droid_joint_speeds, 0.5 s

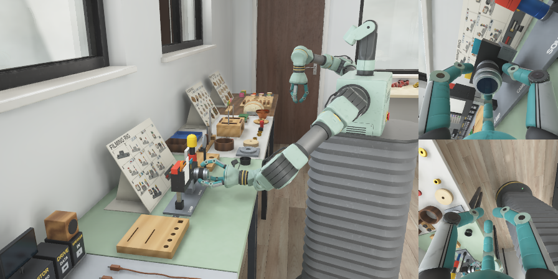R joints 108 69 -88 117 -123 130 34, 390 -361 279, 0 0 -100, -86 52 0, 19, tips 0 -18 146, 15 9 147, -15 9 146. L joints 40 57 -86 110 -18 -95 -166, 553 371 93, 96 28 1, 22 -73 -65, 59, tips 0 37 146, 33 -19 146, -32 -19 146. Torso joints 429. Base. Camera -152 1538 670, 48 -83 -30, -87 -49 -2

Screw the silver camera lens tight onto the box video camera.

[0.00, 0.00, 0.00, 0.00, 0.00, 0.00, 0.00, 0.86, 0.000, 0.000, 0.000, 0.000, 0.000, 0.000, 0.000, 0.000, 0.000, -0.11, -0.01, 0.16, 0.00, -0.04, 0.07, 0.48, 0.57, 0.000, 0.000, 0.000, 0.000, 0.000, 0.000, 0.000, 0.000, 0.000, 0.000, 0.000, 0.000, 0.000]
